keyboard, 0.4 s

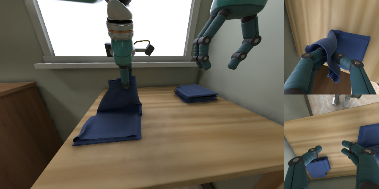R 183 16 237, 0 100 2, -100 0 0, 51, tips 0 -35 145, 12 34 146, -12 34 147. L -54 96 316, -4 93 37, 11 37 -92, 0, tips 0 7 142, 12 -6 144, -12 -6 144. Base. Head 13 23. Camera 1006, 0 38 92, 100 0 0

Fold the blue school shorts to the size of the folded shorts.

R> r20 L> r2
